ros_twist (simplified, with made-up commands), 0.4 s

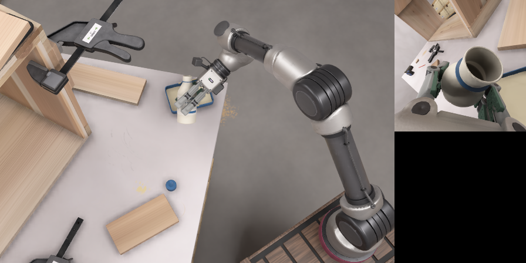R 857 144 119, -4 89 -46, 54 -37 -76, 59. Camera 245 501 1439, 35 -23 -91, -55 -83 0

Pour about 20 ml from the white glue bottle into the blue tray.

twist: {linear: {x: -0.009, y: -0.007, z: -0.053}, angular: {x: 0.39, y: 0.58, z: -0.02}}
gripper: {position: 0.054}
